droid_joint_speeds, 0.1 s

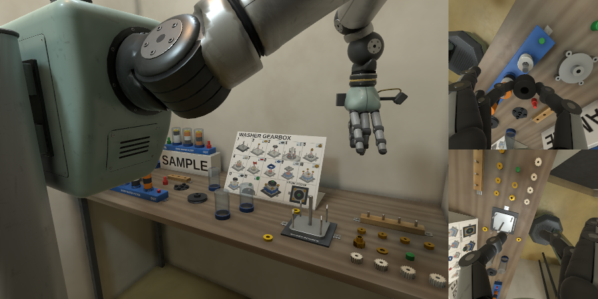R joints 142 49 -145 98 -75 29 -75, 520 -405 1140, -1 -1 -100, -93 -37 1, 56, tips 0 -38 145, 23 101 131, 0 35 147, -23 102 129. L joints 106 60 -126 61 -76 18 -53, 524 593 980, -4 -2 -100, 80 60 -4, 31, tips 0 28 145, 23 -78 145, 0 -21 146, -23 -78 145. Torso joints 805. Base. Camera -210 -489 1291, 80 55 -22, 56 -83 -3

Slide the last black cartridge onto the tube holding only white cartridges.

[0.02, -0.01, 0.00, -0.01, -0.02, 0.02, -0.01, 0.56, 0.000, 0.000, 0.000, 0.000, 0.000, 0.000, 0.000, 0.000, 0.000, 0.000, 0.000, 0.000, 0.01, 0.08, 0.06, 0.04, -0.05, -0.06, -0.05, 0.87, 0.000, 0.000, 0.000, 0.000, 0.000, 0.000, 0.000, 0.000, 0.000, 0.000, 0.000, 0.000, -0.012, 0.000, 0.000, 0.00]
